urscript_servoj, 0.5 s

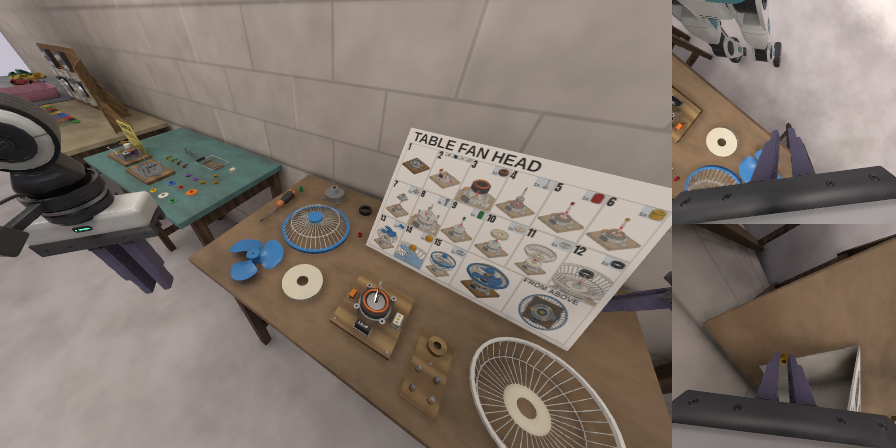R joints 86 90 -111 63 123 -56 -64, 391 -670 60, 34 14 -93, -41 91 -1, 14. L joints 121 67 -113 119 103 -90 64, 381 300 229, 0 0 -100, -25 97 0, 17. Torso joints 394. Base. Camera 153 -3 569, 73 -3 -68, -4 -100 0
servoj([1.4950, 1.5679, -1.9359, 1.0913, 2.1473, -0.9721, -1.1131]) # right
rq_move(227) # right
servoj([2.1132, 1.1640, -1.9656, 2.0815, 1.8045, -1.5641, 1.1255]) # left
rq_move(222) # left
set_torso([0.394])
set_base([0.000, 0.000, 0.0000])

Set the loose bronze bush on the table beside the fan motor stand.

servoj([1.4898, 1.9536, -1.8048, 1.7161, 1.8366, -0.9704, -0.7859]) # right
rq_move(255) # right
set_base([0.000, 0.000, 0.0003])
